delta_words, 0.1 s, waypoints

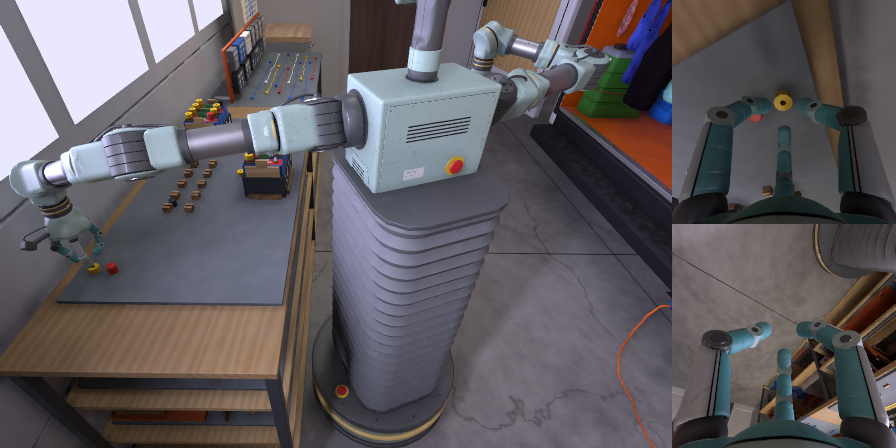R 471 497 1206, 0 100 0, -100 0 -2, 34, tips 0 -25 146, 22 12 147, -22 12 147. L -637 663 659, 0 100 0, -99 0 -12, 35, tips 0 26 146, 22 -13 147, -23 -12 146. Base. Camera 729, 1 64 77, 100 -1 0

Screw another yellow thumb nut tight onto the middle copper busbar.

R right 0 tipaway 0 open 1t500500500i500501500m499500500 L right 1 down 22 tipaway 0 open 1t500500500i499499500m500500500 B500500500
